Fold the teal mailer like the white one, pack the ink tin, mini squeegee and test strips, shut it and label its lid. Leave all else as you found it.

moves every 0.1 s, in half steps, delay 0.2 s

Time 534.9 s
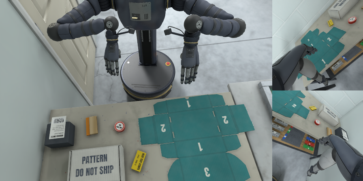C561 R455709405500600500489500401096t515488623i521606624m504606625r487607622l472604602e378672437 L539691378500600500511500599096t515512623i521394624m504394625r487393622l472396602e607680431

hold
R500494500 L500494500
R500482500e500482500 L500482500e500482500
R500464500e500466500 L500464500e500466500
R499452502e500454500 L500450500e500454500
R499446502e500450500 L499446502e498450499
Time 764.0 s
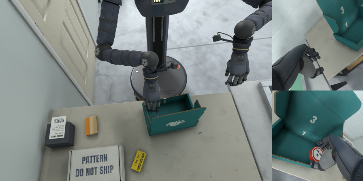C561 R508707345500600500502500400058t516514624i521595627m503578626r488583622l472584609e444688410 L588692365500600500509500600029t515475624i521431626m504431625r488430621l472428609e645661446

R496500499
R498504496
R505524479
R507544461500502500500
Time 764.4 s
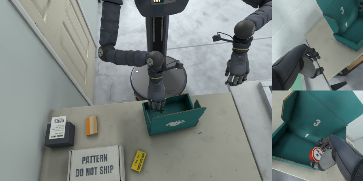C561 R509707345500600500502500400058t515514624i521595627m504578626r488583622l472584609e444688410 L587692365500600500509500600029t515475624i521431626m504431625r488430621l472428609e645661446

R506558463
R505564475
R503568485
R501566491
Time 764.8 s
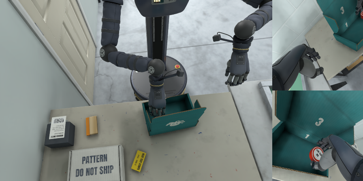C561 R510716339500600501501501400058t515514624i521595627m504578626r488583622l472584609e447689411 L588692365500600500509500600029t515475624i521431626m504431625r488430621l472428609e645661446

R501558496
R501550498e500508507
R501540498
R498530499
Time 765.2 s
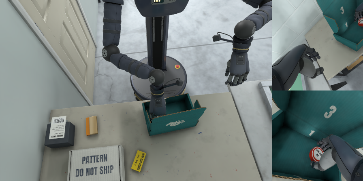C561 R511730337500600500501500400058t515514624i521595627m504578626r488583622l472584609e448692413 L588692365500600500509500600029t515475624i521431626m504431625r488430621l472428609e645662446

R500516500
hold
R499502502
hold
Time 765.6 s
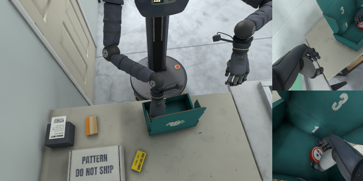C561 R511735336500600500501500400058t515513624i521595627m504578626r488583622l472584609e448693414 L587692365500600500509500600029t515475624i521431626m504431625r488430621l472428609e645662446

hold
R500502500t500507500m501494499
Rt500502500m500498500
Rt500499500i500501500m500501500r500501500l500501500
Rt500498500i500502500m500502500r500503500l500503500
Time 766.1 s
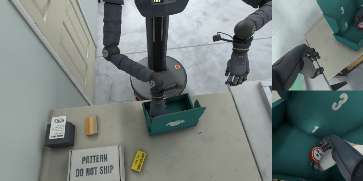C561 R511735337500600500501500400058t515513624i521595627m504578626r488583622l472584609e448693414 L587692366500600500509500600029t515475624i521431626m504431625r488430621l472428609e645662446

Rt500497500i500503499m500504500r500504500l501501500
Rt500496500m500505500r500505500l500504500
Rt500487500i500506498m500518500r500511500l500508498
Ri500506499m500521500l500507498
Ri500506499m500521499l500506497
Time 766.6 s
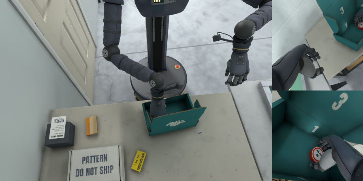C561 R511735337500600500501500400066t515508624i521598626m504581625r488588622l472589609e448693414 L587692366500600500509500600029t515475624i521431626m504431625r488430621l472428609e645662446

Ri500503499m500514498
hold
Ri500502499m500498500
Ri500499500m500492501
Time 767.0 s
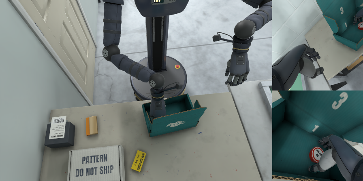C561 R511735337500600500501500400092t515498624i521604625m504605624r488596622l473593608e448693414 L587692365500600500509500600029t515475624i521431626m504431625r488430621l472428609e645662446

Ri500497501m500491501
R500494500i500495501m500493501
R500468500i500494501
R499436502i500494500
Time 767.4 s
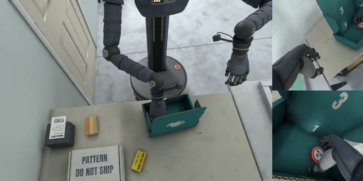C561 R511735337500600500501500400089t515497624i521604625m504599624r488596622l473593608e449693414 L588692365500600500509500600029t515475624i521431626m504431625r488430621l472428609e645662446

R501412503m500501500
R500404510m500501500
R493408532
R482422555500504500500e471490500
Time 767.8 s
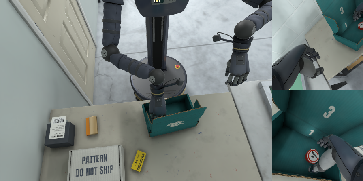C561 R511721337501600500501500400083t515497624i521596625m504596625r488596622l473593608e448689410 L587692365500600500509500600029t515475624i521431626m504431625r488430621l472428609e645662446

R459450571500516500500
R440476578502528501500
R430494574502536501500
R427502561502538501500
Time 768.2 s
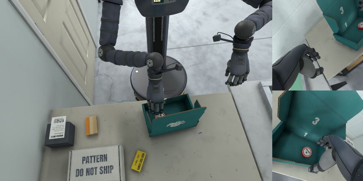C561 R505707349501600499493499400083t515497624i521596625m504596625r488596622l473594608e440690414 L588692365500600500509500600029t515475624i521431626m504431625r488430621l472428609e645661446

R423506542503538499500
R419508522503540499500
R415512497502540501500
R414514477502538501500e469494513
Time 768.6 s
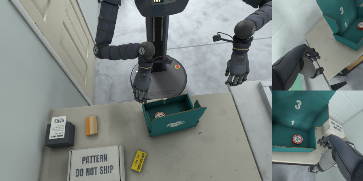C561 R491707360501600500470500405083t515497624i521596625m504596625r488596622l473594608e434693420 L588692365500600500509500600029t515475624i521431626m504431625r488430621l472428609e645661446

R412514462502538501500e472488505
R410512455499538502500e480490501
R411512453499538502500e485490497
R411514453500538500500
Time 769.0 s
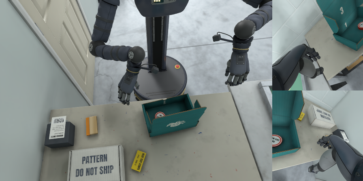C561 R471710355501600500441501419083t515497624i521596625m504596625r488596622l473594608e427692423 L587692365500600500509500600029t515475624i521431626m504431625r488430621l472428609e645661446

R411512453500538500500
R411512453499538502500
R411512453499540502500
R411514453500538500500
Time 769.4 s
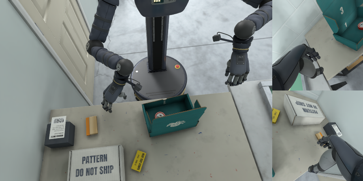C561 R452712345501600500421501438083t515497624i521596625m504596625r488596622l473594608e426689422 L587692365500600500509500600029t515475624i521431626m504431625r488430621l472428609e645661446

R412512452500538500500e502476472
R412512455499538502500e504472466
R411512453499538502500
R417512458500536500500
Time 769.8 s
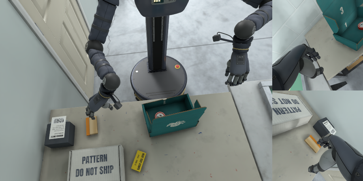C561 R433715335501600500407501463083t515497624i521596625m504596625r488596622l473594608e426685416 L587692365500600500509500600029t515475624i521431626m504431625r488430621l472428609e645661446

R449508472499522502500
hold
hold
R502498501500500500500
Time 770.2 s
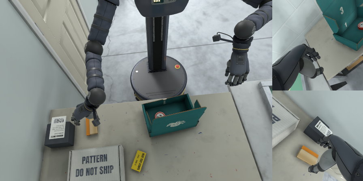C561 R419717327501600500401501483083t515497624i521596625m504596625r488596622l473594608e428681411 L587692365500600500509500600029t515475624i521431626m504431625r488430621l472428609e645661446

hold
R500500500
R500504500
R497526501
